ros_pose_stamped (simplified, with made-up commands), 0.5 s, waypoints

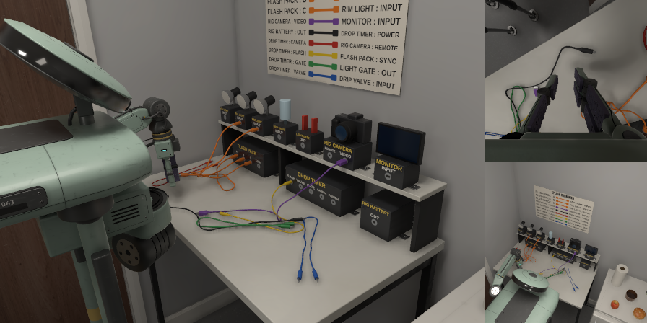R 453 350 98, 7 -4 -100, 45 89 0, 29. Base. Camera 4 -787 630, 50 78 -37, 83 -56 -6
pose: {position: {x: 0.4535, y: 0.3504, z: 0.0978}, orientation: {x: 0.233, y: 0.972, z: -0.010, w: 0.040}}
gripper: {position: 0.0285}
base: {forward: 0.0000, left: 0.0000, turn_left: 0.000}

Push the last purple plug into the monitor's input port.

pose: {position: {x: 0.4708, y: 0.3076, z: 0.1038}, orientation: {x: 0.636, y: 0.770, z: -0.028, w: 0.035}}
